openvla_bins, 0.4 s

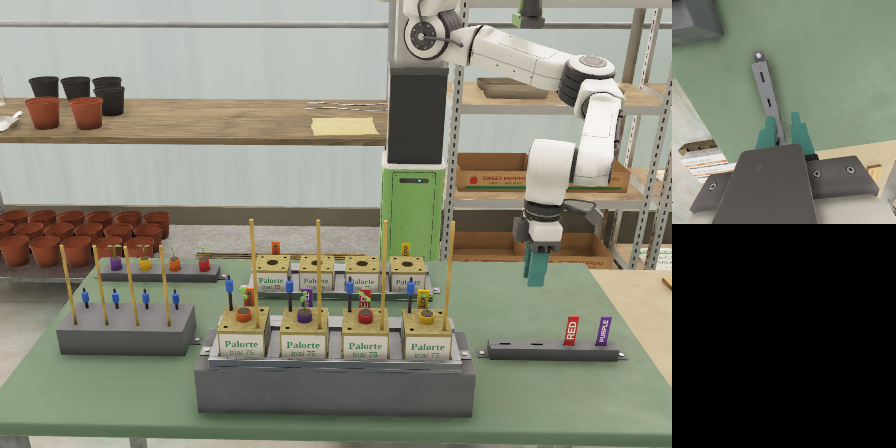R 370 97 1207, 0 91 42, 3 -42 91, 22. Base. Camera 738, 0 -91 -41

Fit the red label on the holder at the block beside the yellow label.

178 166 115 128 128 128 60 128 128 128
